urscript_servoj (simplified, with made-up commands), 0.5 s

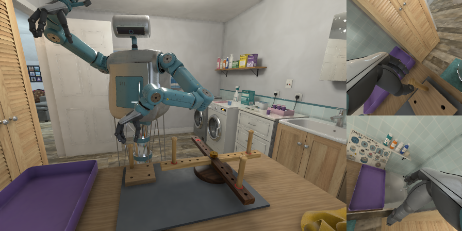R joints 123 20 -79 88 -96 99 -113, 469 -57 570, 0 0 -100, 100 0 0, 96, tips 15 -12 123, 21 106 124, 4 106 125. L joints 27 48 -32 111 72 -70 -30, 406 202 166, 0 0 -100, -40 92 0, 32, tips 15 -24 125, 24 -71 126, 6 -71 126. Torso joints 458. Base. Camera 914 590 431, -91 -34 -25, -35 94 0
right: servoj([2.1494, 0.3445, -1.3803, 1.5375, -1.6758, 1.7212, -1.9658])
right: rq_move(0)
right: set_thumb([0.015, -0.012, 0.123])
right: set_index([0.021, 0.106, 0.124])
right: set_middle([0.004, 0.106, 0.125])
left: servoj([0.4762, 0.8373, -0.5616, 1.9390, 1.2631, -1.2206, -0.5206])
left: rq_move(170)
left: set_thumb([0.015, -0.024, 0.125])
left: set_index([0.024, -0.071, 0.126])
left: set_middle([0.006, -0.071, 0.126])
set_torso([0.458])
set_base([0.000, 0.000, 0.0000])

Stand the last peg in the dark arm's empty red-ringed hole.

left: servoj([0.4379, 0.8264, -0.5746, 1.9053, 1.2368, -1.1725, -0.5512])
left: rq_move(169)
left: set_thumb([0.015, -0.023, 0.125])
set_base([0.000, 0.000, -0.0001])
